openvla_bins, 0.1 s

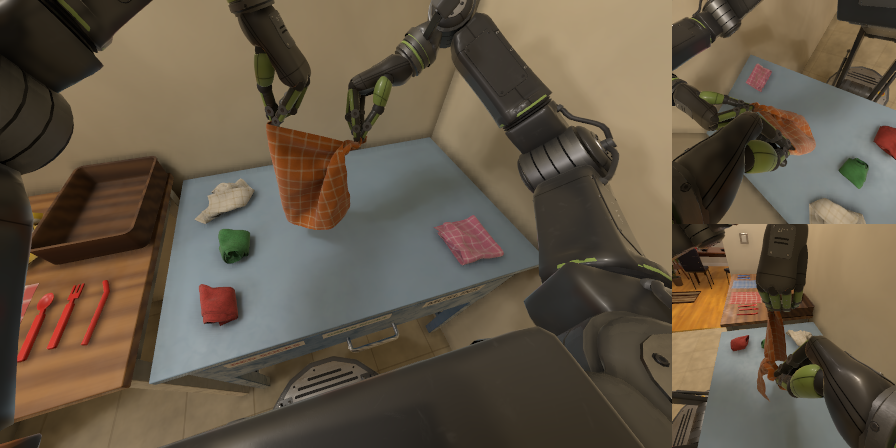R 48 -171 444, -15 92 35, -96 -22 15, 0, tips 15 47 123, 22 53 126, 3 47 125, -13 47 122, -28 49 109. L -108 -179 393, -39 54 75, -91 -37 -21, 0, tips 15 -53 121, 24 -55 127, 5 -40 121, -12 -47 122, -28 -49 110. Base. Head -15 52. Camera 1374, 0 -61 -79

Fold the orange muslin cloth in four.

127 130 129 127 129 129 0 128 128 128 128 128 128 128 128 128 128 128 128 128 128 128 128 128 126 130 136 141 0 128 128 128 128 128 128 128 128 128 128 128 128 128 128 128 128 128 128 128 128
